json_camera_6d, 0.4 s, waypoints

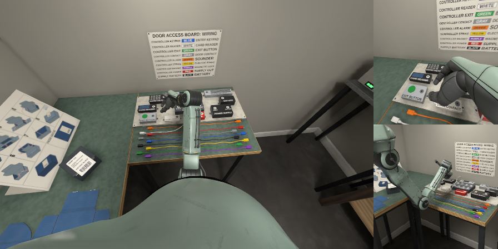R -136 -96 813, -61 51 60, -3 -78 63, 11, tips 19 35 149, 21 78 150, 8 52 89, -13 48 80. Base. Head 14 53. Camera 1568, 0 -60 -80
{"arm": {"position": [-0.136, -0.096, 0.813], "rotation": [-0.789, -0.368, -0.493, -0.029, -0.778, 0.627], "gripper": 0.011, "thumb": [0.019, 0.035, 0.149], "index": [0.021, 0.078, 0.150], "middle": [0.008, 0.052, 0.089], "ring": [-0.013, 0.048, 0.080]}, "base": [0.000, 0.000, 0.000], "head": [0.236, 0.926]}

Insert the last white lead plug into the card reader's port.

{"arm": {"position": [-0.219, -0.018, 0.784], "rotation": [-0.791, -0.378, -0.482, -0.014, -0.775, 0.632], "gripper": 0.012, "thumb": [0.020, 0.034, 0.149], "index": [0.020, 0.078, 0.150], "middle": [0.007, 0.052, 0.090], "ring": [-0.013, 0.048, 0.079]}, "base": [0.000, 0.000, 0.000], "head": [0.234, 0.926]}
